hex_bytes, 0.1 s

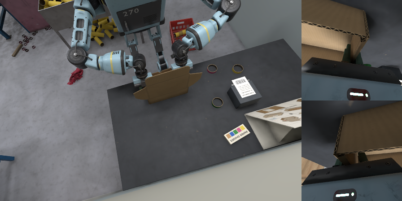R -142 872 455, 2 91 -41, 96 10 26, 31. L 90 857 516, 10 92 -37, 96 0 26, 9. Base. Camera 1692, -11 90 42, 99 12 0

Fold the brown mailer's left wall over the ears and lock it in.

800800800800800800B84800800800800800800F57800800800
